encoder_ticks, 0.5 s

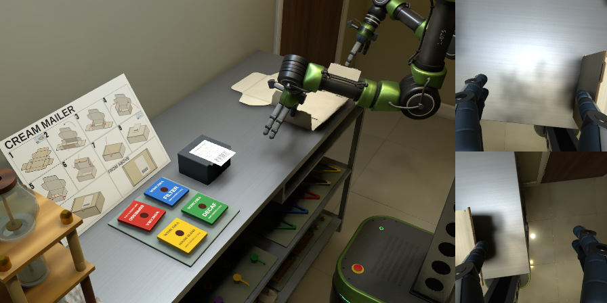R joints 23 -7 110 40 -103 73, 447 -295 75, 24 -6 -97, -3 -100 5, 126, tips 0 -76 144, 12 72 147, -12 71 147. L joints 23 -5 108 40 -104 71, 454 296 74, 24 5 -97, 0 -100 -5, 126, tips 0 79 144, 12 -74 147, -12 -74 147. Torso joints 740. Base. Camera -122 1429 891, 46 -66 -59, -82 -57 0
2309,1973,3296,2505,880,2875,126,0,-76,144,12,72,147,-12,71,147,2308,1991,3277,2505,867,2858,126,0,79,144,12,-74,147,-12,-74,147,740,0,0,2048

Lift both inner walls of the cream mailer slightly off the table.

2316,1987,3340,2504,836,2901,84,0,-50,146,12,49,147,-12,47,147,2347,1981,3322,2478,844,2880,126,0,76,145,12,-74,147,-12,-74,146,740,0,0,2048
